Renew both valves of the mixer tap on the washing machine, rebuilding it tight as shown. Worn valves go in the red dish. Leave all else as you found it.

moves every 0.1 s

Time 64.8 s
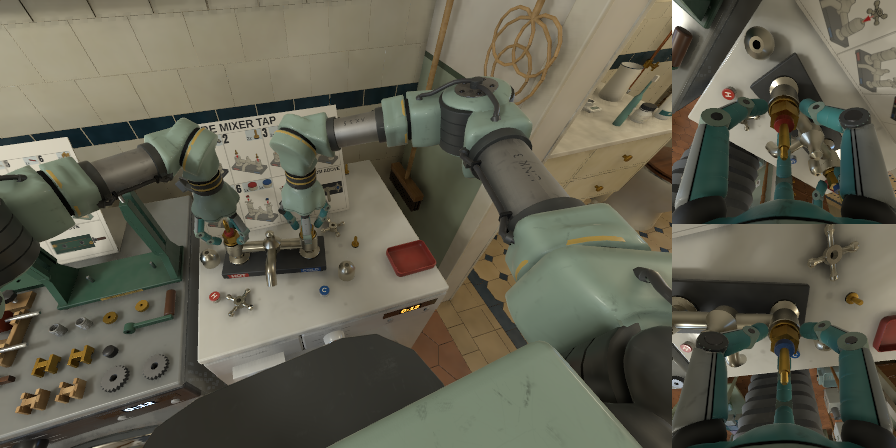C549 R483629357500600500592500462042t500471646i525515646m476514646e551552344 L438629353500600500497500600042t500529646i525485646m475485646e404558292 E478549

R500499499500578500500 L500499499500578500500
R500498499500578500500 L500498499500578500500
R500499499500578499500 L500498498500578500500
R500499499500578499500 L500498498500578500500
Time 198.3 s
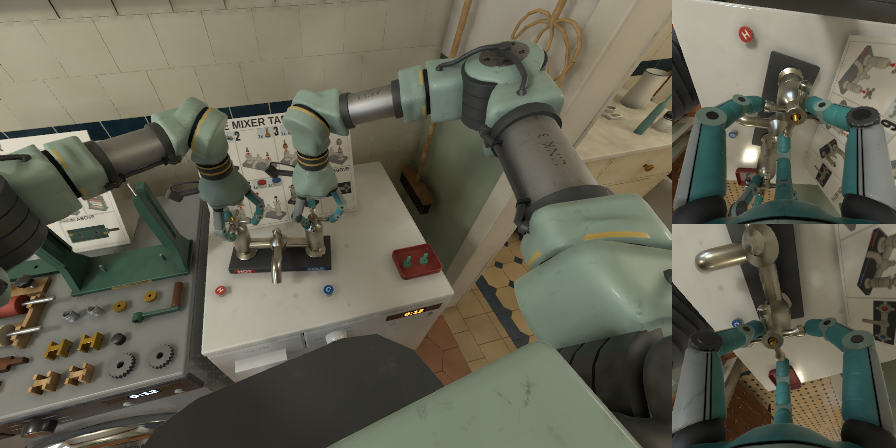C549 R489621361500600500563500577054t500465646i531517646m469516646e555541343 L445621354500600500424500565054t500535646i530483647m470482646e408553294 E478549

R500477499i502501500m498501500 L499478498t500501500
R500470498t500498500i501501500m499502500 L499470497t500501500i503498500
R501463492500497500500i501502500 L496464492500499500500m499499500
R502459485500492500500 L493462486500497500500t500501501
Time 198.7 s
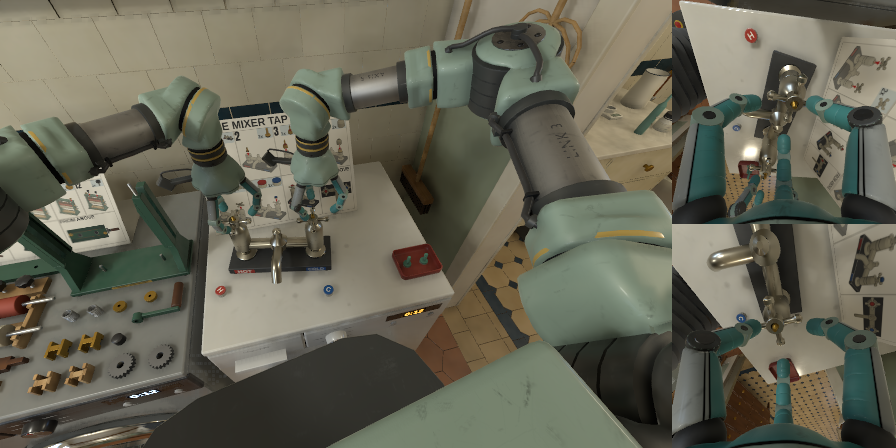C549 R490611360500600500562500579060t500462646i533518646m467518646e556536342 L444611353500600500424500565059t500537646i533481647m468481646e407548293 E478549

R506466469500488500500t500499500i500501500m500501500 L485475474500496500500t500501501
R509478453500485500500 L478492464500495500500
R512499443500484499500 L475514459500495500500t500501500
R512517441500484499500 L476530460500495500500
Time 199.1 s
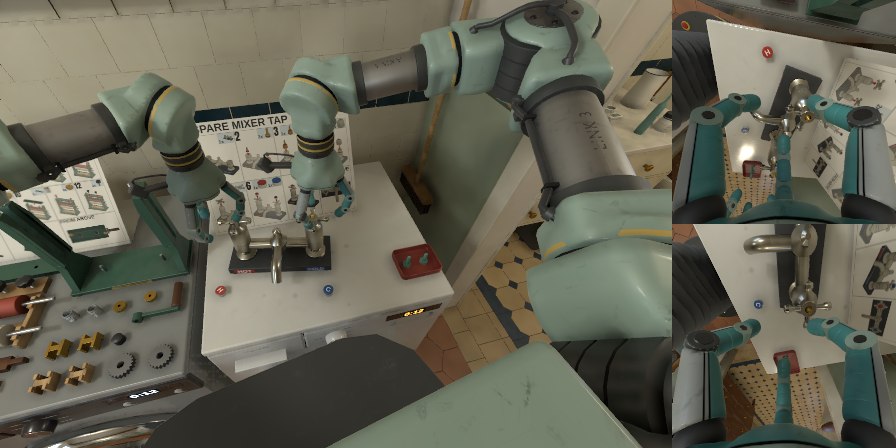C549 R492605346500600501548500588060t500462646i533519646m467519646e560530341 L438609343500600500420500560061t500538647i534481647m467481646e397545287 E478549

R510535448500484499500 L480542466500495500500
R509548457499484500500 L483549472499495500500
R507556468499483500500 L487553478499495500500
R505561477499483500500 L490555482500495500500
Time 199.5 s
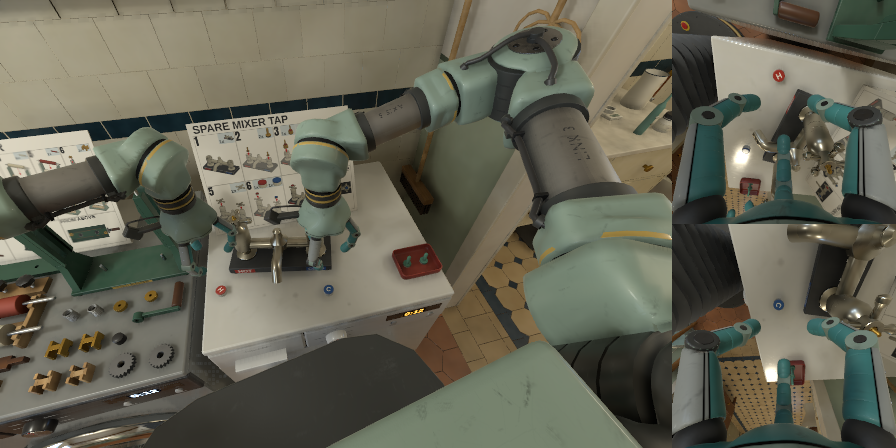C549 R495620333500600500532500595060t500462646i533519646m467519646e561537342 L433625334500600500417500556061t500539647i534481647m467481646e389555281 E478549

R503564485500483500500 L493556486500495500500
R502566491500484501500 L495556489500495500500
R501562496500485501500 L496552492500495500500
R501556500500487500500 L498545495
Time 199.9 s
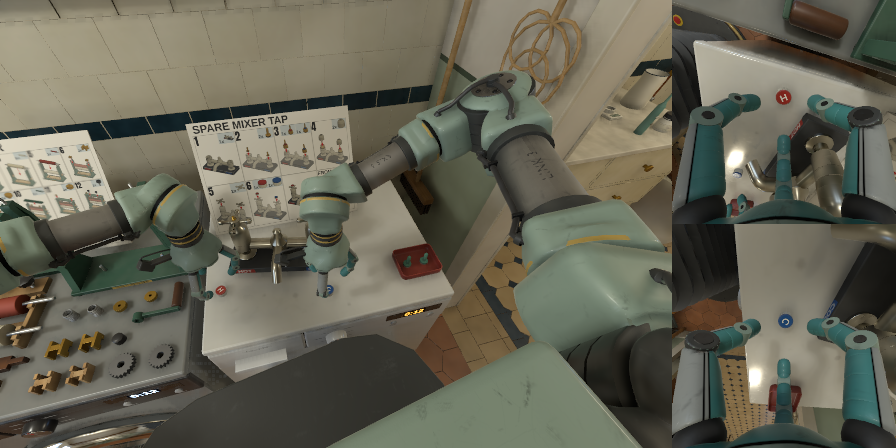C549 R496642331500600500514500599060t500462646i533519646m467519646e558550344 L431643331500600499414500551061t500539647i534481647m467481646e387567278 E478549

R500539501500490500500 L500531497501497500500
hold
L500505498
L500500498
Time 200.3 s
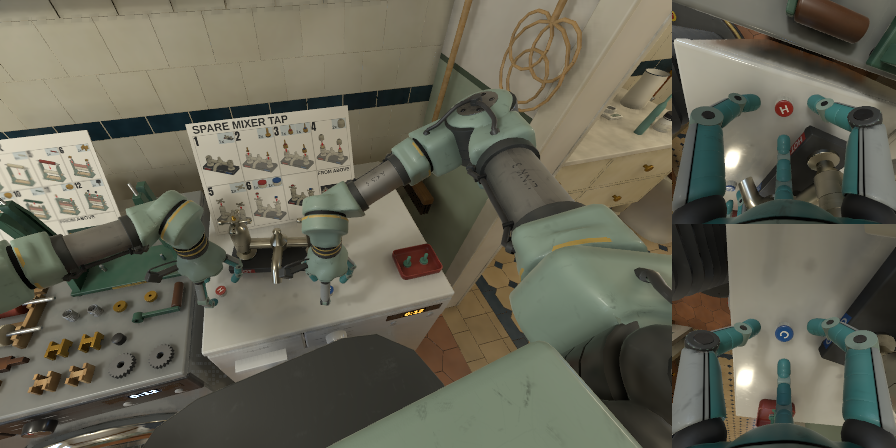C549 R496649331500600500508500600060t500462646i533519646m467519646e556556344 L431649331500600500413500549061t500539647i534481647m467481646e388572277 E478549

hold
hold
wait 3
R500499500 L501498500
hold
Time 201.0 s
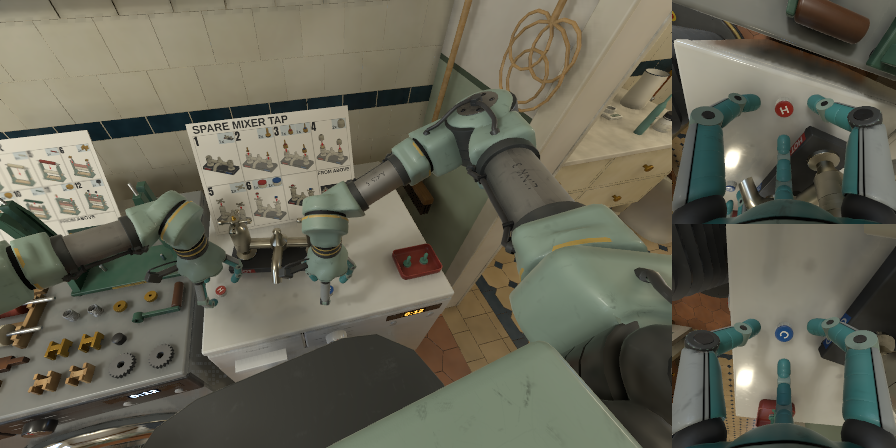C549 R496649331500600500508500600060t500462646i533519646m467519646e556556344 L431650331500600500413500549061t500539647i534481647m467481646e388572277 E478549

hold
hold
R501506499t500502500i498499500m502499500 L501506499t500497500i498501500m501501500
R501513500t500504500i496498500m504498500 L501513499t500495500i495502500m504502500
R501516500t500504500i496498500 L501516499t500495500
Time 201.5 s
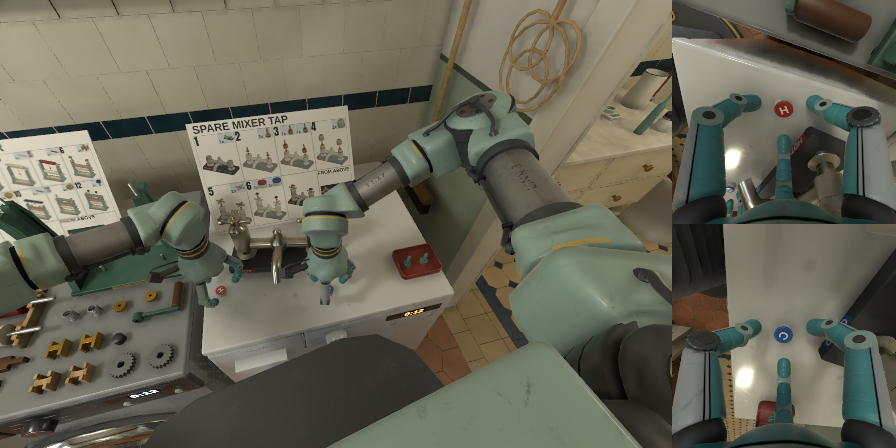C549 R496651332500600500508500600057t500464646i532518646m469518646e556558344 L431651331500600500413500549057t500536647i532482647m468482646e388573278 E478549

R501513500t500504500i496498500m504498500 L500513499t500495500i495502500m503502501
Rt500504500i496498500m504498500 L500507499t500495500i496503500m503502501
Rt500504500i496498500m504498500 Lt500495500i496503500m504503500
Rt500504500i496498500m504498500 Lt500495500i496503500m505503500
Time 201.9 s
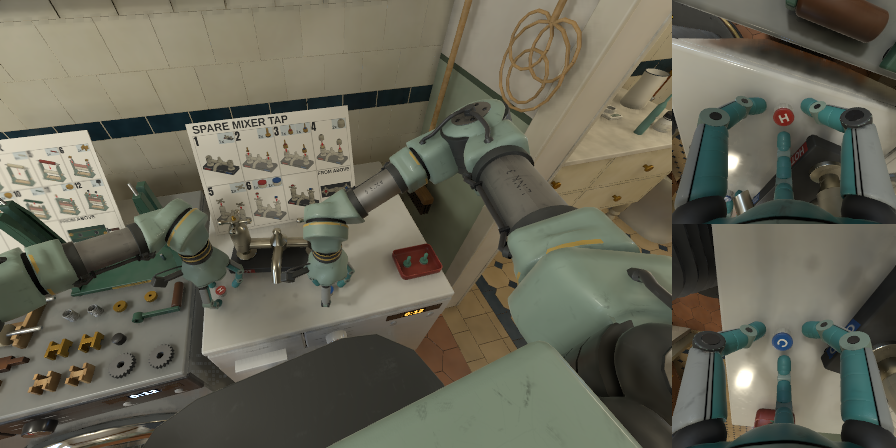C549 R496654332500600500508500600046t500469646i527516646m473516646e555560344 L431655331500600500413500549045t500530647i526485647m473484647e389575278 E478549

R500499498t500504500i496498500m504498500 Lt500495500i496503500m505503500
Rt500504500i496498500m504498500 Lt500495500i495502500m505503500
Rt500504500i496498500m504498500 Lt500495500i495502500m505503500
Rt500504500i496498500m504498500 Lt500495500i495502500m505503500
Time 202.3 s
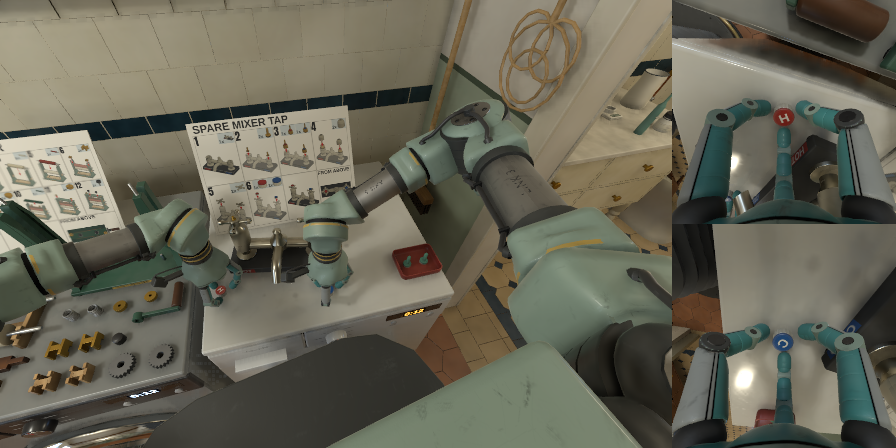C549 R496655332500600500508500600036t500474646i522513646m478513646e555560344 L431655331500600500413500549033t500523647i521488647m478488647e389575278 E478549

Rt500504500i496498500m504497500 Lt500495500i496503500m505503500
Rt500504500i496498500m504497500 Lt500495500i496503500m505503500
Rt500504500i496498500m504497500 Lt500495500i496503500m505503500
Rt500504500i496497500m504498500 Lt500495500i495503500m505503500
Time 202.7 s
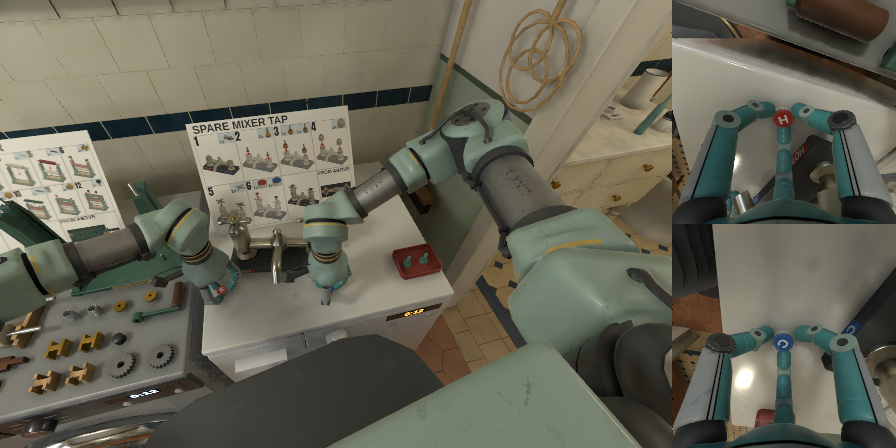C549 R496655332500600500508500600026t500479646i518511646m482510646e555560344 L431655331500600500413500549022t500518647i517490647m483490647e389575278 E478549

Rt500504500i496497500m504498500 Lt500496498i495503497m505503497
Rt500504500i496497500m504498500 Lt500490494i487508492m513508492
Rt500503499i496497498m504497498 Lt500484491i480512487m520512487
Rt500509496i488493493m512493493 Lt500483491i479512487m521512487
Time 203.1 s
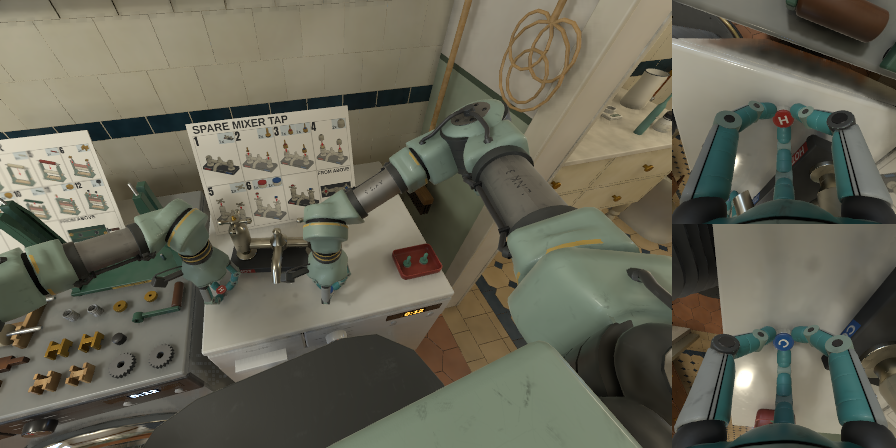C549 R496654332500600500508500600021t500481647i516509647m484509647e555560344 L431655331500600500413500549019t500517646i516491646m485491646e389575278 E478549

R501498499t500515492i480489487m520488487 L500498499m521512487
R501492499t500517491i480489487m521488487 L500492499
R500483499 L502483499500498500500
R500468500501496500500t500515492 L511469498500488500500
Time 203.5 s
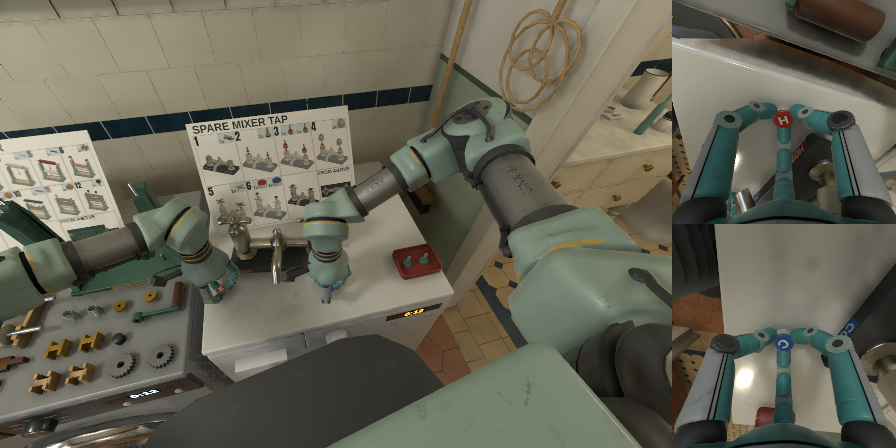C549 R496654332500600500508500600018t500482646i514509646m485508646e556559344 L431654331500600500413500549018t500516646i516491646m485491646e389574278 E478549

R499454501500491500500 L522457498500476500500
R499442504500487500500 L535449499500465500500
R497436508500485500500 L543445502500459500500
R496434513500485500500 L546444507499456500500
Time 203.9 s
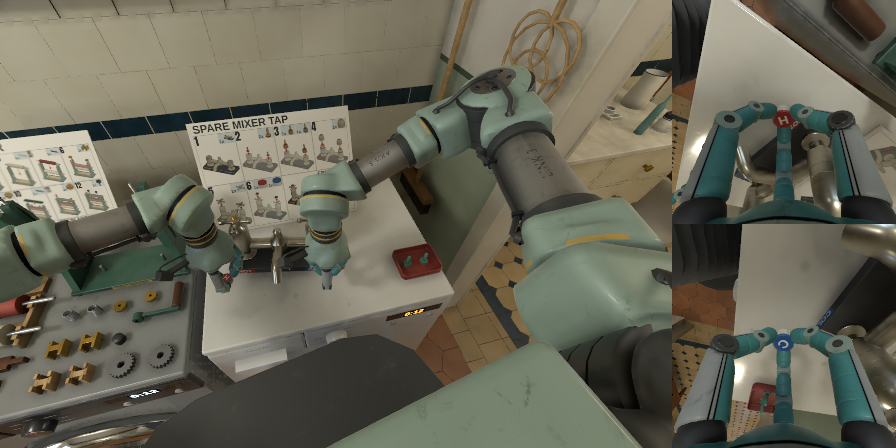C549 R495637333500600500496500600018t500482646i514509646m485508646e558547344 L440639331500600500402500520018t500516646i516491646m485492646e391569281 E478549

R494435518500484500500 L543442513500455500500
R492438525500484500500 L533442523500455500500
R489442531500484500500 L521442532500455500500
R486449539500484499500m520489487 L502447542500455500500
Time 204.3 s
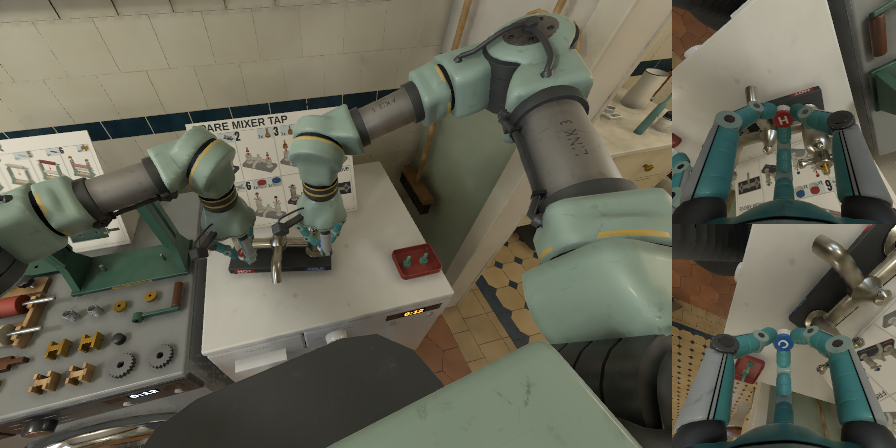C549 R493619339499600500481500598018t500482646i514509646m485508646e559532342 L451623336500600500403500476018t500516646i516491646m485492646e400561289 E478549

R484458544500484499500i482488488 L486455547500456499500
R484478545500485500500 L473471546500458499500
R486497539500487500500 L468486540500463500500
R491511526500491500500 L475500526500474500500
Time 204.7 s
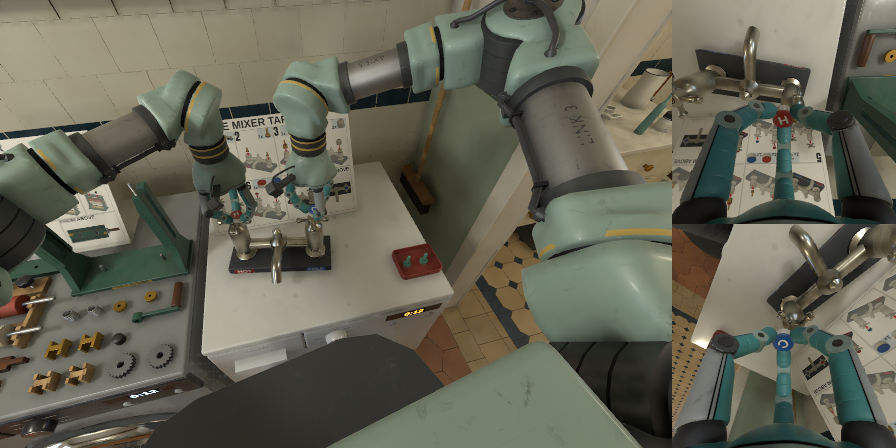C549 R488608355500600500463500593018t500482646i514508646m485508646e554528341 L446610353500600499429500430018t500516646i516491646m485491646e407554294 E478549

R495514513 L486507513
R499509503 L496508503
hold
hold
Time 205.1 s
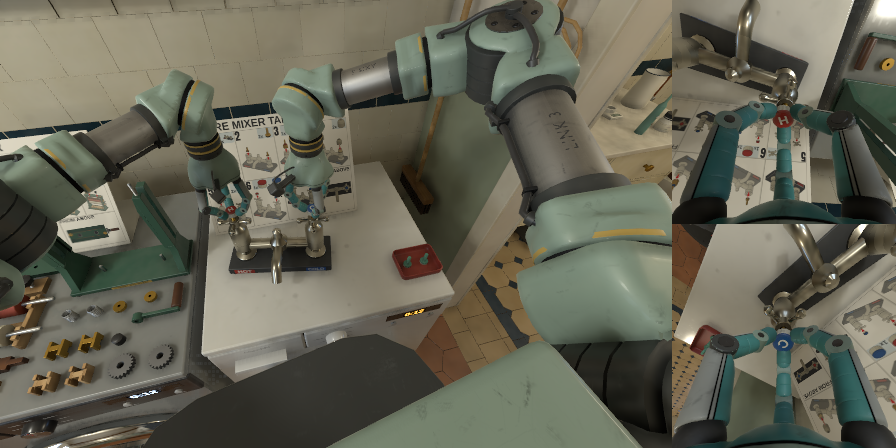C549 R487612358500600499459500591018t500482646i514508646m485508646e552530341 L443612356500600499438500421018t500516646i516491646m485491646e409556294 E478549

R500499498
hold
hold
hold
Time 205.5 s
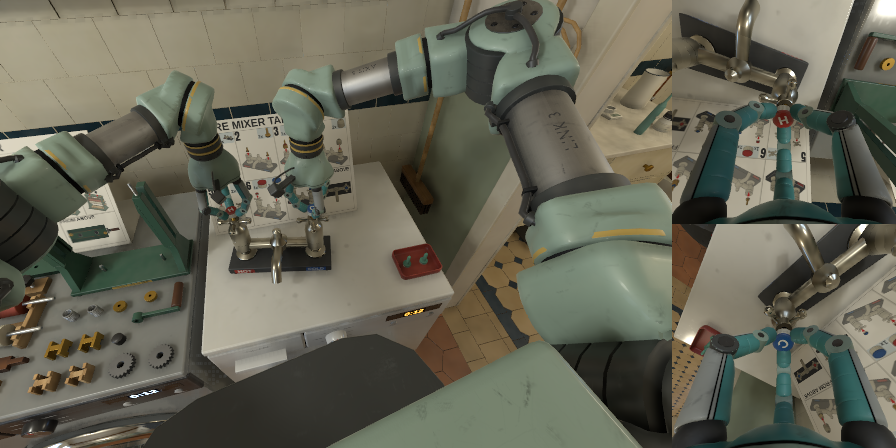C549 R487612358500600500459500591018t500482646i514508646m485508646e552530341 L442612356500600500438500421018t500516646i516491646m485491646e409556294 E478549

hold
L499499497
hold
hold
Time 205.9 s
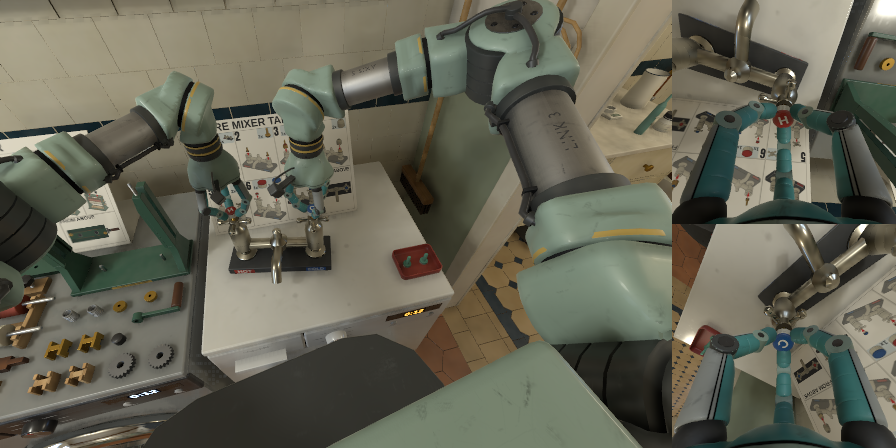C549 R487612358500600500459500591018t500482646i514508646m485508646e552530341 L442612356500600500438500421018t500516646i516491646m485491646e408556294 E478549

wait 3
R500499499 L499499498
R499501499 L499500497
R499503499 L499502497
R499503499 L500503498
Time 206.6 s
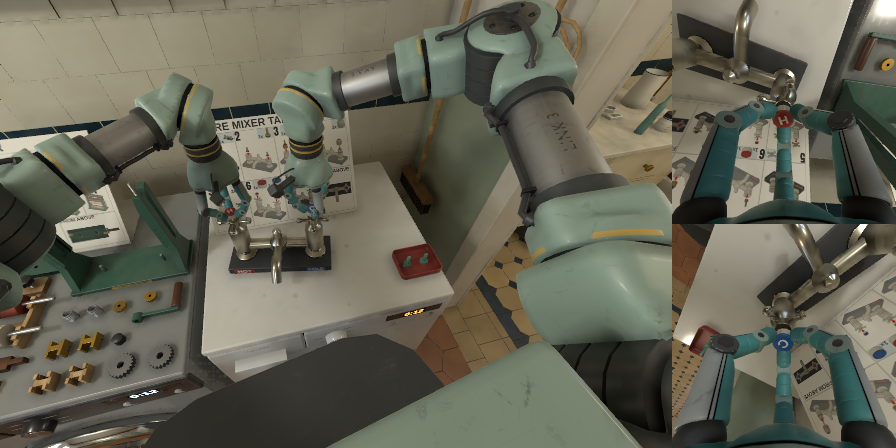C549 R487613358500600500459500591018t500482646i514508646m486508646e552531342 L442613356500600500438500422018t500516646i516491646m485491646e408556294 E478549

R500502500 L500502500
R500501500 L499501500
R499500498 L498500498
hold
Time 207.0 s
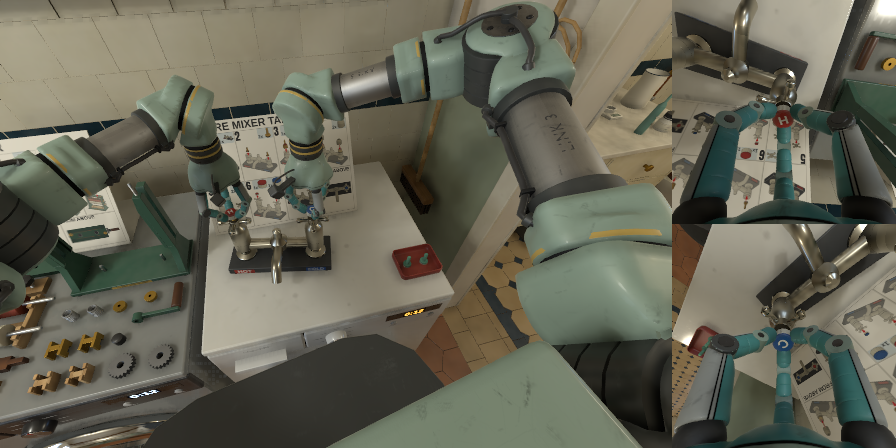C549 R487613359500600500459500591018t500482646i514508645m486508646e552531342 L442614356500600500438500422018t500516646i516491646m485491646e408557294 E478549

R500499495 L500499495
R501499496 L502499496
R502499498 L503499498
R502499500 L502499500
